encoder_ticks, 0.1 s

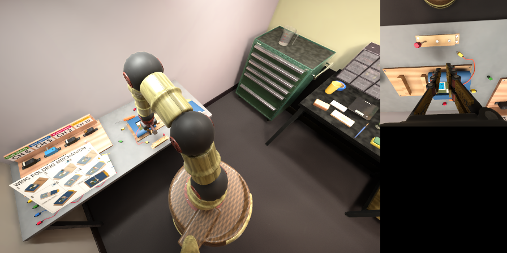R joints 15 25 42 95 -6 5 6, 567 -144 101, 22 -7 -97, 27 96 0, 15. Torso joints 419. Base. Camera 19 134 1046, 31 -42 -85, -80 -59 0
2217,2333,2524,3127,1985,2099,2121,15,419,0,0,2048

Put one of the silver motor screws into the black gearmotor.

2214,2345,2507,3138,2050,2118,2061,15,419,0,0,2048
